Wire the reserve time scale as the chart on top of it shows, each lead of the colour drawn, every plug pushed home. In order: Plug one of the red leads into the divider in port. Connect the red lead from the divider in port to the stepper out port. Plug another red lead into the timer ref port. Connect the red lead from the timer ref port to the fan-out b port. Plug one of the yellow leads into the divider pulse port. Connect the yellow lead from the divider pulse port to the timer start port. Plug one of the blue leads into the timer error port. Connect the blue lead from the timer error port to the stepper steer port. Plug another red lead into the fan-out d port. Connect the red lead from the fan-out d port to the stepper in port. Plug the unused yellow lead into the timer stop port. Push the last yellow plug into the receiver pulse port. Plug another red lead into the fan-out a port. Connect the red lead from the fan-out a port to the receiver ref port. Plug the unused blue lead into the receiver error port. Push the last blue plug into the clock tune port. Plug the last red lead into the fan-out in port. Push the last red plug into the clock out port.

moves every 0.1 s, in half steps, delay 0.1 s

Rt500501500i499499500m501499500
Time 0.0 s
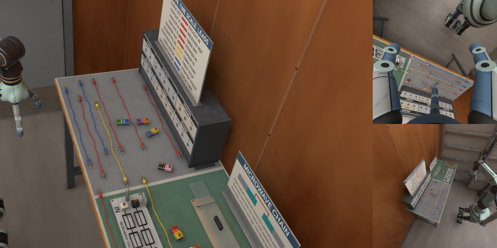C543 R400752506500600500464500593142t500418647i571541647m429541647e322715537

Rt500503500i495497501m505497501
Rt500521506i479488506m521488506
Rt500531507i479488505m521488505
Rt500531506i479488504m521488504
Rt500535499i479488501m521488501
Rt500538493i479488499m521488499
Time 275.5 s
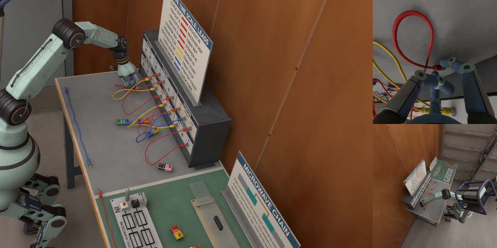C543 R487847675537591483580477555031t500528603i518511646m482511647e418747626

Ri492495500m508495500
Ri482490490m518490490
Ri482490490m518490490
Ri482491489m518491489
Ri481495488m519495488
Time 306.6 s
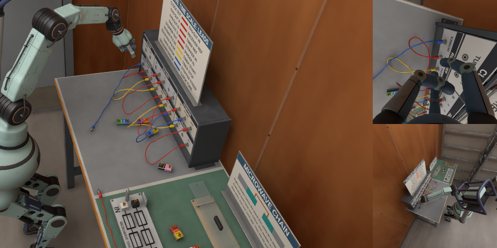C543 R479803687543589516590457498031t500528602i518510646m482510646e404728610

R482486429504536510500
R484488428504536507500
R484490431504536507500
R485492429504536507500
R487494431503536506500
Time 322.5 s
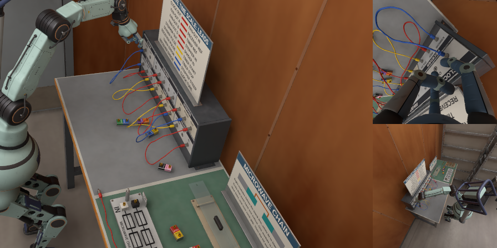C543 R484791689540590516578457546031t500528603i518511647m482510646e407730612

R496488395476472507500
R499492393477472509500
R500492391479474510500
R503494391480476509500
R505496390480476509500
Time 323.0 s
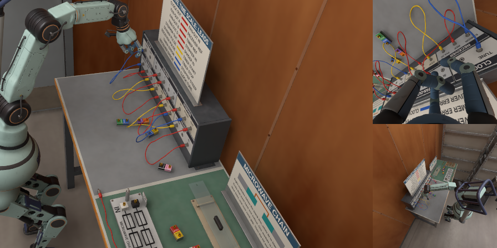C543 R483788660531595508565473571031t500528603i518511647m482510646e401722597

R505496390482476510500
R506496391483478511500
R506496391485480513500
R506498391487480513500
R505500390489480511500
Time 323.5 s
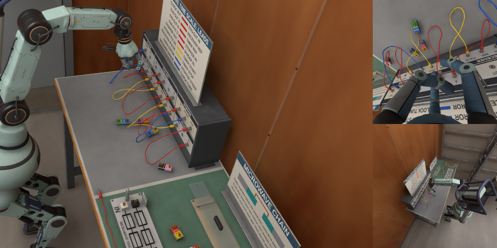C543 R483787631521598500549490586031t500528603i518511647m482510646e396719587

R505500390490482513500
R505500390492484514500
R506504391493484513500
R506506391493484513500
R503508391496484513500
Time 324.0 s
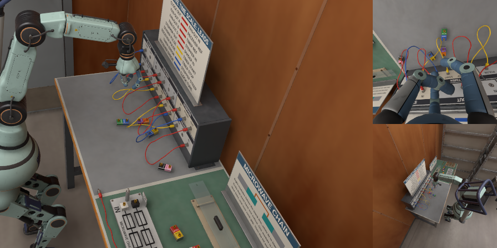C543 R484787601509599497534500594031t500528603i518511647m482510646e394717582

R503510391500486514500
R502514390500486514500
R500518391503484514500
R499520393504484513500
R498524391507484513500
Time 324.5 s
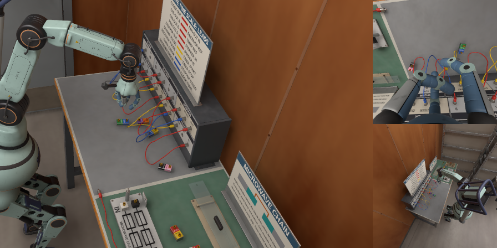C543 R483791571497600500520501598031t500528603i518511647m482510646e398718579

R495528394509484514500
R495534397513484513500
R492542400514484511500
R488548401518482510500
R486554405520482508500
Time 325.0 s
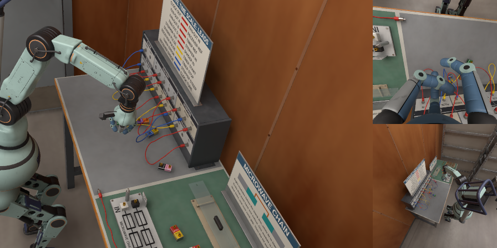C543 R481800543485598511505490599031t500528603i518511647m482510646e410723570

R485560410523482508500
R482568415526480505500
R479572418528478503500
R478574422530480498500
R482576427530480495500
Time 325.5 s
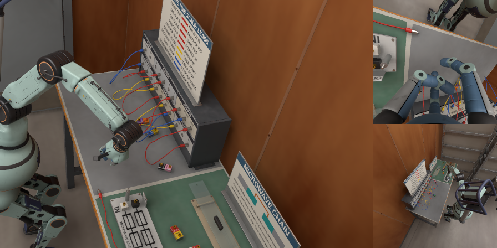C543 R475817520477592532487465593031t500528603i518511647m482510646e423733552

R484576434530480493500
R487578445528480491500
R488578455527480490500
R491568472518486493500
R496554484510494496500
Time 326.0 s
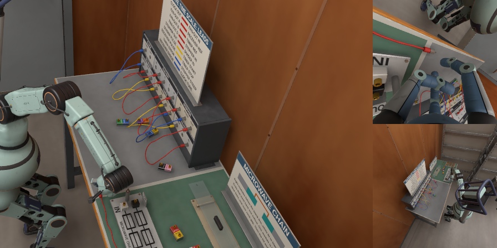C543 R471838505476583551468444576031t500528603i518511647m482510646e431750532

R497530494
hold
R500500500
hold
R500502500
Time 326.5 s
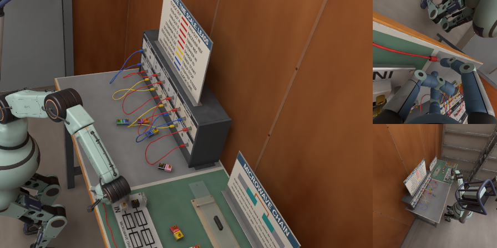C543 R471843504476582552466442574031t500528603i518511647m482510646e433755528

R497512500
R494524500500502500500
R494526500500504500500
R497524500
R497518500
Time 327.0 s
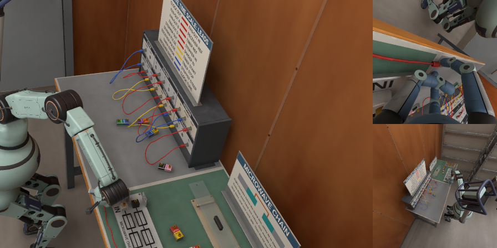C543 R470848504477582553467442575031t500528603i518511647m482510646e433756528

R500512500
R500506500
hold
Ri500499499m500500501
hold
R500502500i499498499m500499501
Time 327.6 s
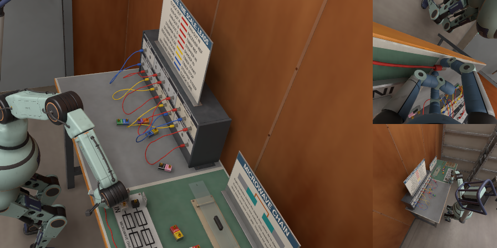C543 R470850504477582553467442575031t500528603i518510646m482511647e434757527

R500500500i500499500
R499498499i500500501m499498501
Rm498497500
R500498500i500501500
Rm499497498
Rm500499498
Ri492495500m509496499
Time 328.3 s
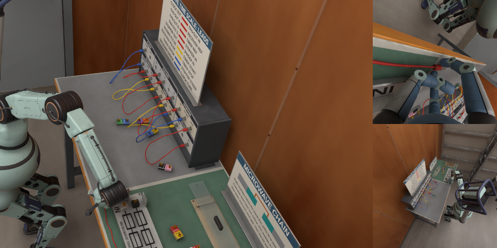C543 R470849504477582553467443575030t500528603i518510646m481508646e433757527

Ri482490490m519492490
Ri482490490m518492490
Ri483490489m518492489
Ri482494488m520496488
Ri481496488m521499488
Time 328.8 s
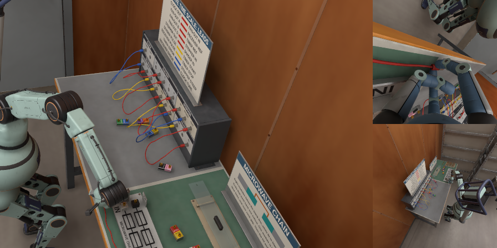C543 R470849504477582553467443575018t500528603i511502643m489501642e433757527

Rt500500499
Rt500500498m520499488
hold
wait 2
R500488500
R499470501497502500500
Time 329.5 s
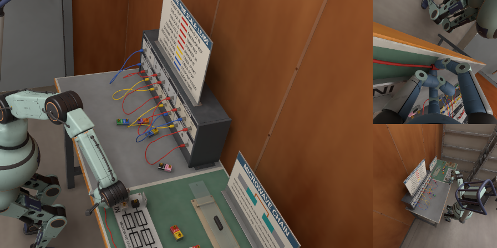C543 R470849504477582553467443575017t500528601i511502643m489501642e433757527

R497450506492508503500
R496434513483516506500
R492422523476522507500
R488414535473524507500
R481414551475526509500
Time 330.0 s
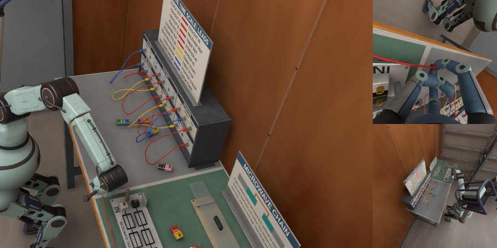C543 R469835506480587545478451584017t500528601i511502643m489501642e428745535

R477420561475526509500
R471428575475524509500
R467438585476524507500
R464448594477522506500
R464458596479518504500
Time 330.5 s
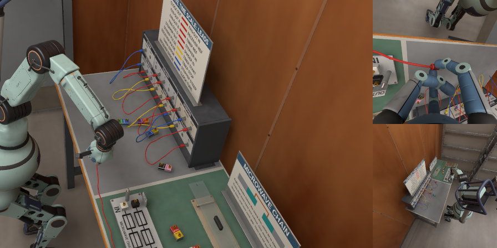C543 R462815524482595527503473596017t500528601i511501643m490501642e411725559

R464466599480516503500
R463472604483514500500
R474480601483510497500
R491484600486506494500
R519488600489502492500
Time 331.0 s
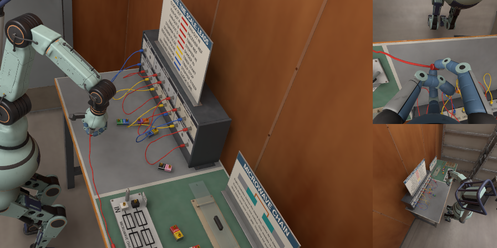C543 R453807551484598511517492598017t500528601i511501643m490501642e389716578

R540492599491500492500
R532494599494498492500
R502496595497498492500
R451496564499498493500
R414496536500500494500
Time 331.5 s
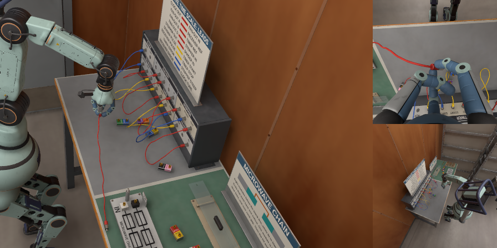C543 R458804577492600502517500598017t500528601i511501643m490501642e381714580

R413494538501498493500
R427494557503496491500
R453492582504494490500
R474488601506492489500
R488486609508494489500
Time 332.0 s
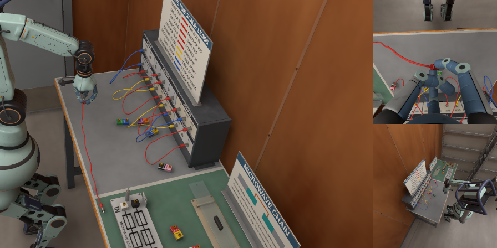C543 R439803593501600501515499599017t500528601i511501643m490501642e358714573

R497484612511498489500
R508482609514502489500
R519478609515508490500
R535474602515516490500
R550472594517524489500
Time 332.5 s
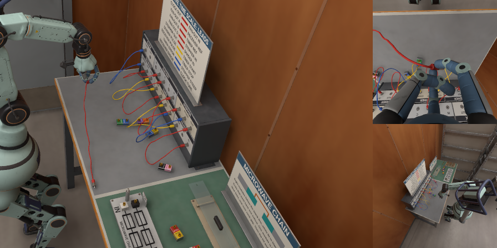C543 R440798622512599509515489598017t500528601i511501643m490501642e365714565

R562472577517528489500
R570472563517532489500
R574476550518534490500
R577476545517534491500
R578478540517534491500
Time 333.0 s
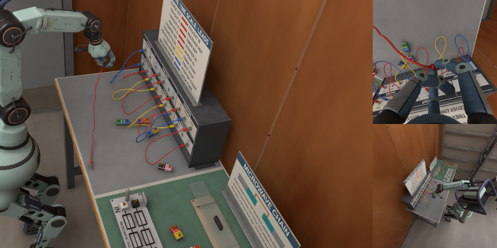C543 R456791641526595518539473588017t500528601i511501643m490501642e377714573

R578482540517534491500
R578488540517534491500
R581494540517534491500
R582506542517536494500
R581520540516534496500
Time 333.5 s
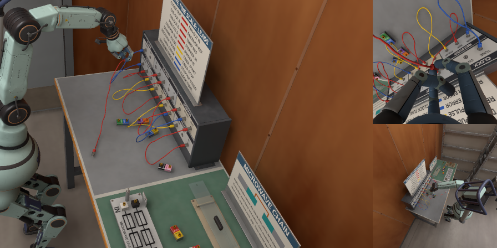C543 R478786652538590522562458566017t500528601i511501643m490501642e389716583

R575546538514534500500
R567564532513534504500
R555564524510530504500
R544552518507522501500
R534534514503512500500
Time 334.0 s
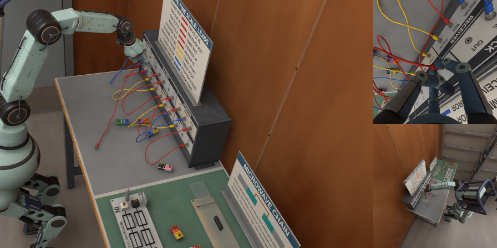C543 R497798661543588519579453539017t500528601i511501643m490501642e404723596

R524520510
R514510506501500499500
hold
hold
hold
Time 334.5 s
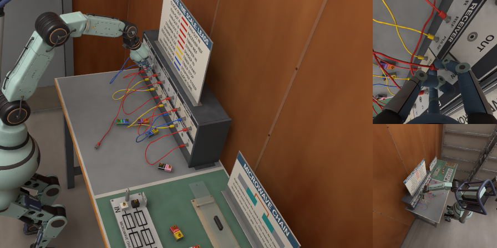C543 R502803663544588518581452533017t500528601i511501643m490501642e409726600

hold
hold
hold
hold
hold
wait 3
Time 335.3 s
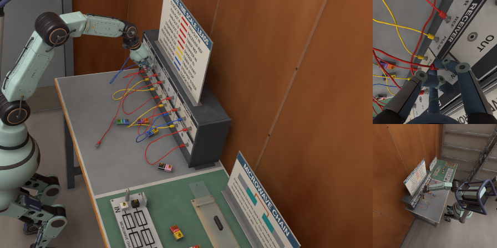C543 R502803663544588518581452533017t500528601i511501643m490501642e409726600

R503498503499504504500
R506496506497508506500
R510498507
R511500506499502501500
R511500506
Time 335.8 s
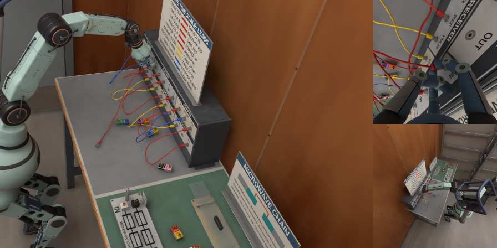C543 R504802664543589516583455531017t500528601i511501643m490501642e411728601

R511498506
R514500506
R516500507
R513500507
hold
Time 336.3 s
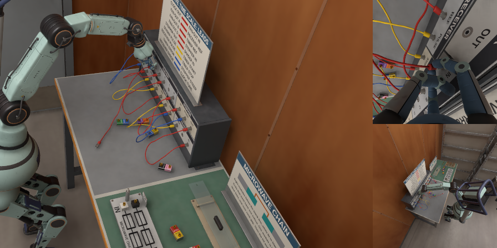C543 R506802665542589515584455531018t500528601i511496641m490499640e413730603

R507502504t500500501
Rt500500502
hold
R509504506
R513504507
R514504508t500500498
R514502508
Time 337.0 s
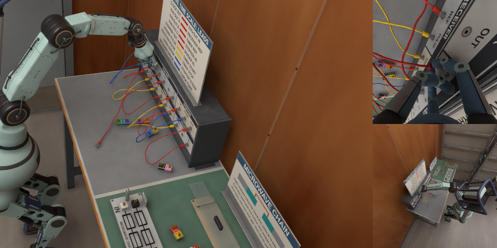C543 R507802665542589515584455531018t500528603i511496640m489497640e414730604

R513502507
hold
hold
hold
R513504504
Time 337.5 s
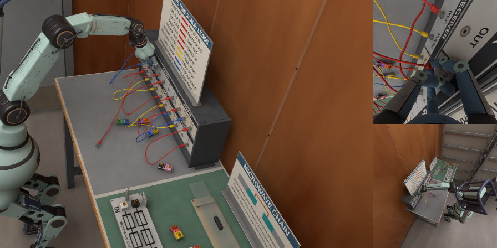C543 R508802666542590515584455531019t500528601i510494639m489495639e414731604

R516504504
R517502506
R516502507
R514500506t500500498
R516500507t500499496
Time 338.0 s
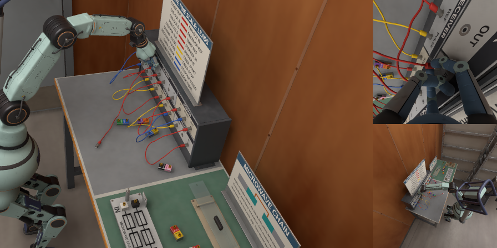C543 R509803666542589515584455531018t500527600i511493639m489495639e415732605

Rt500498497
Rt500497498
R504502501t500499500
R497502497t500502502
R490504496
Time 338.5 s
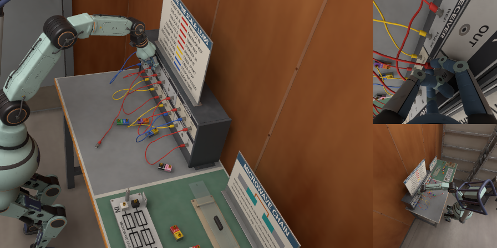C543 R509803666542589515584455531017t500525597i511493639m490494639e415732605

R489502494
R493502496
hold
hold
R499500499
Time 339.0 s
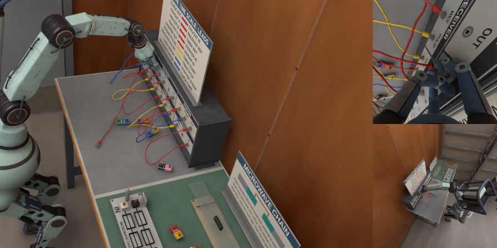C543 R507803665542589515584455531016t500527599i511500642m490501641e413730603

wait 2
Rt500501502i508505499m492505499
hold
Rt500501503i509504499m491504499
Ri510507501m488507502
Ri503505503m495505504
Ri499504504m501503504
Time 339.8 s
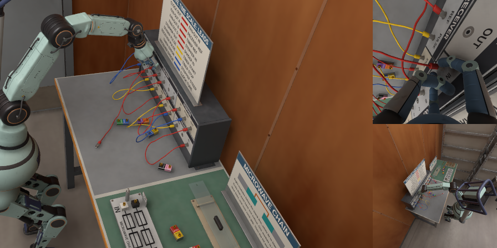C543 R507803665542589515584455531030t500528602i520506641m481507640e413730603

Rt500500498i495501503m504500503
Ri497501503m503500503
hold
hold
Rt500500501
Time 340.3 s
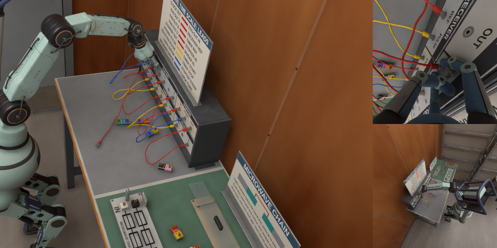C543 R507803665542589515584455531032t500528600i519510646m481510646e413730603

hold
R497498500t500500502
R491486497
R483468492501502501500
R469452486504510501500
R457446478510518501500
R456452462511528503500
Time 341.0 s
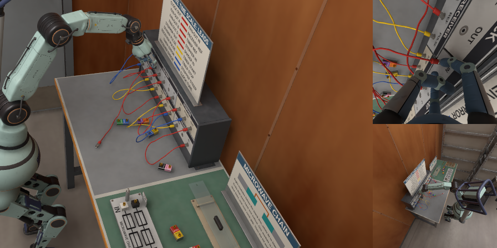C543 R503797663542589515585455528032t500529602i519510646m481510647e409727601

R461466448509534506500
R468478441507536507500
R474486438507536507500
R475490437507536507500
R477492438507536507500
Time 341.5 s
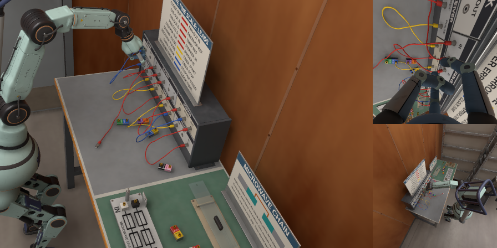C543 R493788650543590511590457497031t500528603i519510646m481510647e398720590

R478494439506536506500
R480496438506538503500
R481496437506538503500
R481498439504538504500
R481502439504538504500
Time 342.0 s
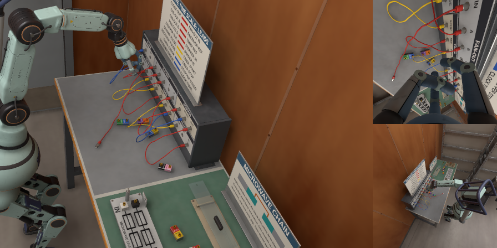C543 R486787633542591503585462463031t500528603i519510646m481510647e389716583

R481504442504536504500
R480506441503538503500
R480510441503538503500
R481514445503536503500
R480518446501538504500
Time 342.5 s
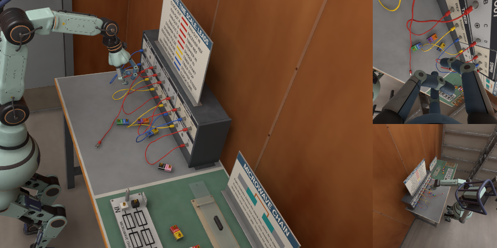C543 R481788616538592492567467434032t500529602i519510646m481510647e383715579

R477524446499538504500
R478528448499538504500
R480532452497538506500
R478538454499538507500
R477544458496536507500
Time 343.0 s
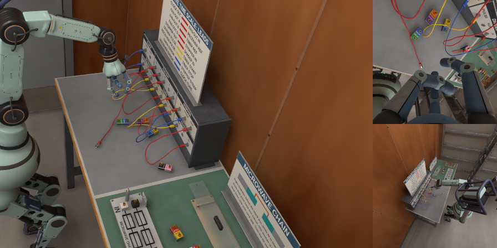C543 R474795601530593481541469414031t500528602i519510646m481510647e380714578

R478546462494536509500
R480550466494536509500
R480554466492536509500
R478558468489536509500
R481556473489534509500
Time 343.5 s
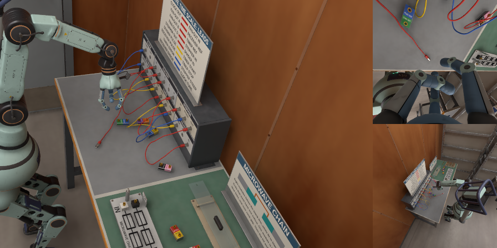C543 R468809590514594469512467406031t500528603i519510646m481510647e386715580

R481558473489534509500
R481562473486534509500
R484564476486534509500
R486564480485532507500
R486566480482532507500
